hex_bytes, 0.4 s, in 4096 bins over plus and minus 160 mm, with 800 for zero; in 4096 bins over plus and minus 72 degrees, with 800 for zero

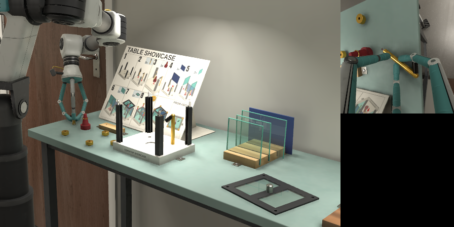R -354 624 2035, 9 88 -46, -16 47 87, 17, tips 0 -25 200, 10 4 198, -10 3 198. Base. Camera 637, 0 28 96, 100 -1 0

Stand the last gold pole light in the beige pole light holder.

8027CC78E800800800FD0800800800800800800800800800800800800
